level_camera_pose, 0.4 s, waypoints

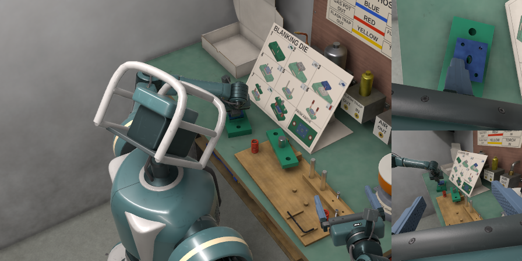R 266 939 760, -8 6 100, 99 -11 8, 110. L 20 1205 1413, -14 83 54, 98 5 18, 0. Base. Camera 1275, -6 67 74, 100 9 0
R566735440492506600599489508110 L505801603486583554598505518000 B500500500

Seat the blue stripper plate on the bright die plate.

R567735441492507599599489508110 L504808604484584552598508518000
